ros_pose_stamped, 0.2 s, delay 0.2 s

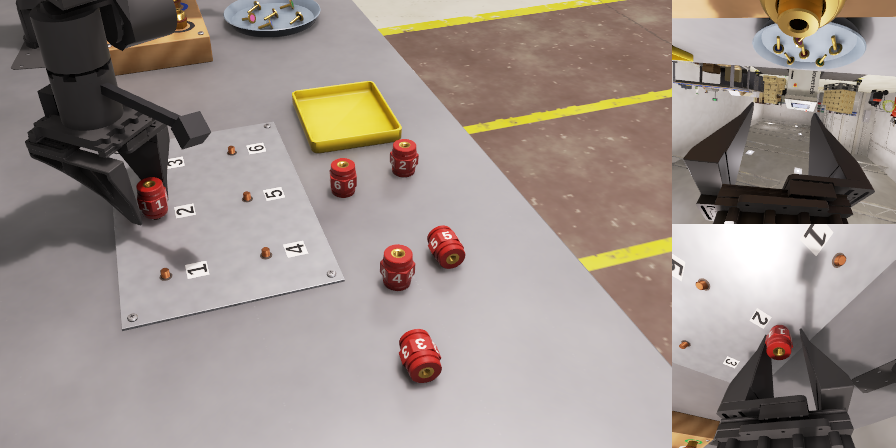R 263 -188 23, 0 -1 -100, -53 -85 1, 40. L 358 296 106, 89 -6 -46, 10 99 7, 75. Camera 395 -759 435, 8 78 -63, 99 -12 -2
right_pose: {position: {x: 0.2629, y: -0.1877, z: 0.0233}, orientation: {x: 0.961, y: -0.278, z: -0.001, w: 0.004}}
right_gripper: {position: 0.0402}
left_pose: {position: {x: 0.3585, y: 0.2958, z: 0.1065}, orientation: {x: 0.062, y: 0.852, z: 0.001, w: 0.520}}
left_gripper: {position: 0.0750}

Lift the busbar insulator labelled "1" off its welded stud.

right_pose: {position: {x: 0.2629, y: -0.1843, z: 0.0227}, orientation: {x: 0.786, y: -0.618, z: -0.001, w: 0.005}}
left_pose: {position: {x: 0.3585, y: 0.2955, z: 0.1065}, orientation: {x: 0.062, y: 0.852, z: 0.001, w: 0.520}}
